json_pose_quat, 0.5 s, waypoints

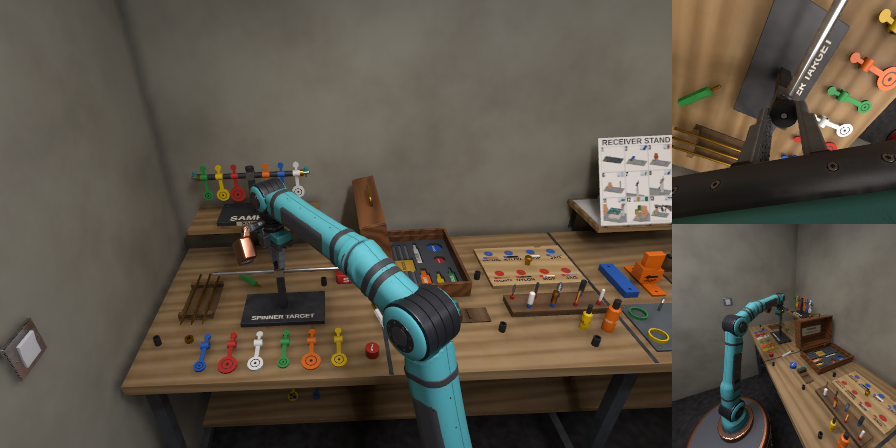R 767 101 196, 0 0 -100, -98 -18 0, 27. Base. Camera -215 454 939, 74 -42 -52, -51 -86 -4
{"arm": {"position": [0.767, 0.101, 0.196], "rotation": [0.000, 0.767, -0.642, -0.002], "gripper": 0.027}, "base": [0.000, 0.000, 0.000]}

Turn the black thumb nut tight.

{"arm": {"rotation": [0.000, 0.288, -0.958, -0.001], "gripper": 0.000}}
